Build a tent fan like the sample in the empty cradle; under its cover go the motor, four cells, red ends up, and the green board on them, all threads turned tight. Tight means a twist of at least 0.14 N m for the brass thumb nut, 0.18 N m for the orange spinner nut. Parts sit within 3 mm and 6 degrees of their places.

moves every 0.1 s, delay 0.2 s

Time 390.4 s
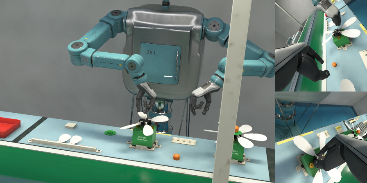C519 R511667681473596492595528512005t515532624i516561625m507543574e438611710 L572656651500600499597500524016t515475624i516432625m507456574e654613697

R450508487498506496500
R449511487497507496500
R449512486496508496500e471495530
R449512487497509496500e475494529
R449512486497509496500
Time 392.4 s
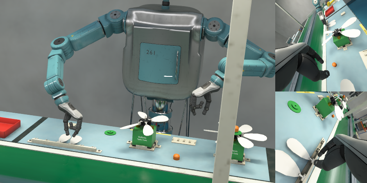C519 R437692664487598483596509474005t515532624i516561625m507543574e416614740 L572656651500600499597500524016t515475624i516432625m507456574e654613697

R500520500501500500500t500501500
R501523500t501505499i501494499m500500498
R500521501t500500501i500499500m499500500
R500513501t500503499i500497499
Rt499500501i499501501
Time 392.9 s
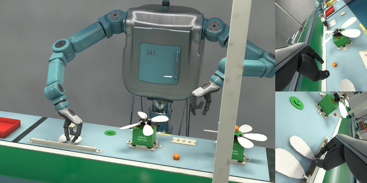C519 R437700664487598484596509474000t516535624i516557625m506543573e419618738 L572656651500600499597500524016t515475624i516432625m507456574e654613697

hold
hold
hold
Rt500506500i501493500
hold
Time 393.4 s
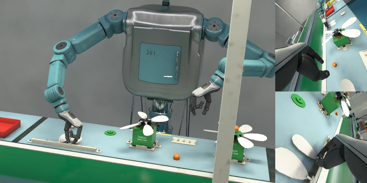C519 R437701664487598484596509474000t515535625i516558626m506543574e419619738 L572656651500600499597500524016t515475624i516432625m507456574e654613697

Rt500507499
Rt501504498i501495498
Rt501508497i502491497m501500498
Ri501492497m501500497
Ri501491497
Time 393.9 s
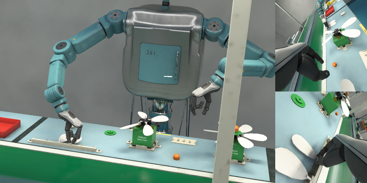C519 R437701664487598484596509474000t515539625i517554626m506543573e419619738 L572656651500600499597500524016t515475624i516432625m507456574e654613697

R500499500m500500497
hold
R500498500m500500497
R500495500
R500492500m500500497
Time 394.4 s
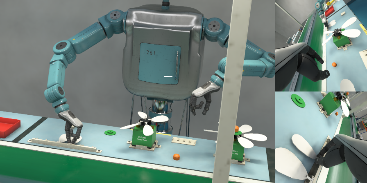C519 R437701664487598484596509474000t515539625i516554626m506543569e419618738 L572656651500600499597500524016t515475624i516432625m507456574e654613697

R500488500
R500484500
R503480501m500501498
R509478502500499499500
R519477503502493498500
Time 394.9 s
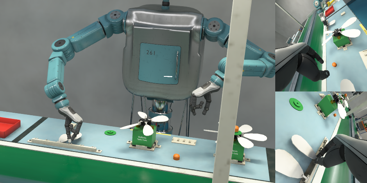C519 R438694665486598484596509474000t515539625i516554626m507544566e416615740 L572656651500600499597500524016t515475624i516432625m507456574e654613697

R532476506504485497500
R542476507506478496500e507493481
R546476508508473495500
R546478508510470496500
R544480508511469497500
